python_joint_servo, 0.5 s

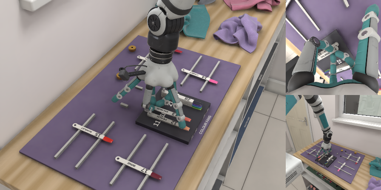R joints 0 46 110 27 25 69, 545 47 53, 1 20 -98, -7 -98 -20, 11, tips 0 -14 133, 104 -34 137, 7 11 132, -9 11 131, -97 -32 141. Torso joints 753. Base. Camera 301 686 713, 30 -68 -67, -92 -40 1
arm.servo_j([0.008, 0.810, 1.920, 0.480, 0.442, 1.201])
arm.gripper.move(0.011)
arm.move_thumb(0.000, -0.014, 0.133)
arm.move_index(0.104, -0.034, 0.137)
arm.move_middle(0.007, 0.011, 0.132)
arm.move_ring(-0.009, 0.011, 0.131)
arm.move_little(-0.097, -0.032, 0.141)
torso.move(0.753)
base.move(0.000, 0.000, 0.000)

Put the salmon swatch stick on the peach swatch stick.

arm.servo_j([0.008, 0.849, 1.902, 0.501, 0.423, 1.176])
arm.gripper.move(0.008)
arm.move_thumb(0.000, -0.011, 0.130)
arm.move_index(0.105, -0.034, 0.136)
arm.move_middle(0.008, 0.010, 0.133)
arm.move_ring(-0.009, 0.009, 0.130)
arm.move_little(-0.097, -0.032, 0.140)
